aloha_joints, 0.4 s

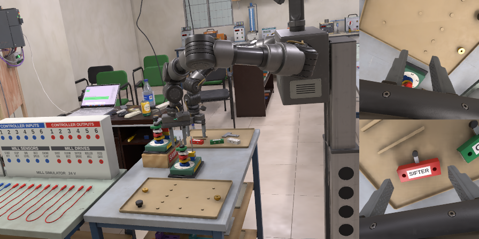R joints 87 31 -127 73 -52 8 -114, 577 -342 57, 0 0 -100, -94 35 0, 89. L joints 107 28 -122 97 -65 12 76, 550 250 228, 0 0 -100, 99 16 0, 36. Torso joints 829. Base. Camera 230 1700 746, 20 -94 -27, -98 -17 -12
[1.869, 0.496, -2.122, 1.686, -1.139, 0.216, 1.327, 0.33, 1.521, 0.538, -2.217, 1.282, -0.908, 0.138, -1.982, 0.81, 0.829, 0.000, 0.000, 0.000]

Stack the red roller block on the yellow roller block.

[1.870, 0.497, -2.121, 1.690, -1.140, 0.215, 1.329, 0.33, 1.452, 0.509, -2.224, 1.205, -0.860, 0.136, -2.005, 0.81, 0.829, 0.000, 0.000, 0.000]
